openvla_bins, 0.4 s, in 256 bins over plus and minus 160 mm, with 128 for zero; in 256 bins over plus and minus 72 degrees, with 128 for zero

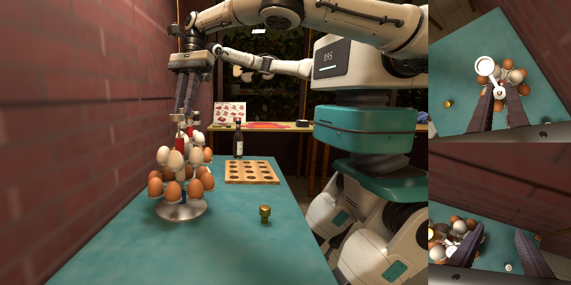R -124 -193 1041, -50 85 16, -4 -21 98, 59. L -90 -90 630, -16 98 -10, -87 -9 48, 21. Base. Camera 339, -1 -98 -21

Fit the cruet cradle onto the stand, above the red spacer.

128 128 128 128 128 128 118 120 142 123 128 128 128 0 128 128 128
